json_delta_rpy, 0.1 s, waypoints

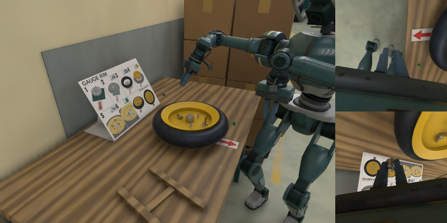R 461 -418 182, 43 -22 -88, 46 89 0, 16. L 440 41 184, 0 -1 -100, 15 -99 1, 14. Base. Camera 1141 376 584, -52 -71 -48, -80 60 -2

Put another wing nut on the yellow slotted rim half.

{"right": {"position": {"x": 20.0, "y": 77.9, "z": -24.2}, "rotation": {"roll": 0.2, "pitch": -0.1, "yaw": 10.4}, "grip": 0.00}, "left": {"position": {"x": 0.2, "y": -0.9, "z": -0.1}, "rotation": {"roll": -0.2, "pitch": -0.4, "yaw": 0.0}}, "base": {"forward": 0.1, "left": 0.0, "turn_left": 0.0}}
